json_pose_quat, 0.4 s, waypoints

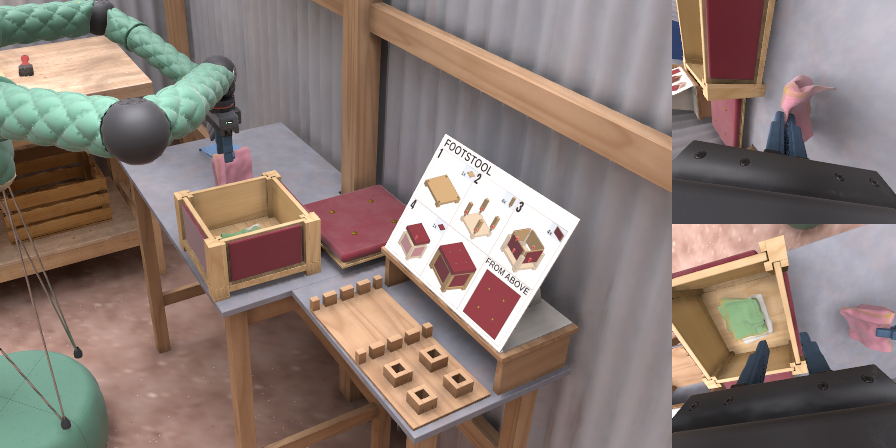R 637 -332 252, 0 -1 -100, 4 100 -1, 44. L 735 -111 122, -1 -71 -71, 1 71 -71, 3. Base. Camera 43 -1941 1103, 42 74 -53, 87 -49 1
{"right": {"position": [0.637, -0.332, 0.252], "rotation": [0.001, 0.022, 1.000, -0.003], "gripper": 0.044}, "left": {"position": [0.735, -0.111, 0.122], "rotation": [0.002, -0.005, -0.924, 0.382], "gripper": 0.003}, "base": [0.000, 0.000, 0.000]}

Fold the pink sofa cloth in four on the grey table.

{"left": {"position": [0.735, -0.112, 0.119], "rotation": [0.002, -0.005, -0.924, 0.383], "gripper": 0.000}}
